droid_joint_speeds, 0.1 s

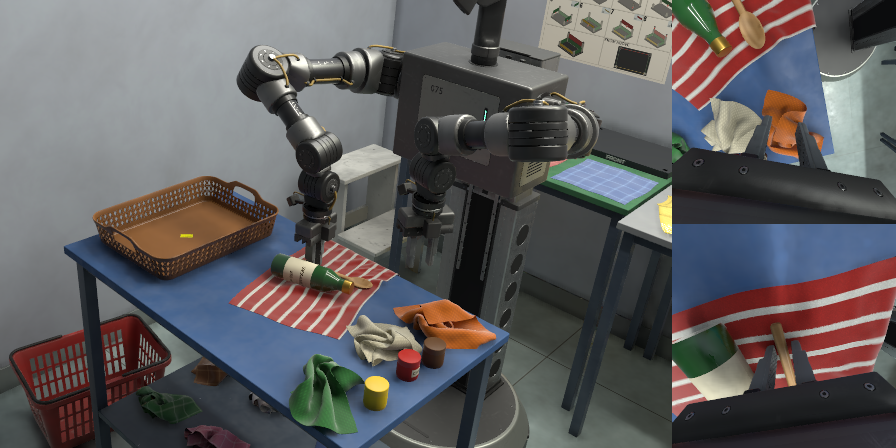R joints 99 16 -125 114 -57 -5 84, 439 -142 17, 0 0 -100, -98 -18 0, 22. L joints 108 19 -109 129 -69 6 78, 400 131 132, 0 0 -100, -86 51 0, 34. Torso joints 705. Base. Camera 1591 918 947, -67 -58 -47, -68 73 7

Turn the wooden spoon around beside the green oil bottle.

[0.00, 0.00, 0.00, 0.00, 0.00, 0.00, 0.00, 1.00, 0.00, 0.00, 0.00, 0.00, 0.00, 0.00, 0.00, 0.69, 0.000, 0.000, 0.000, 0.00]
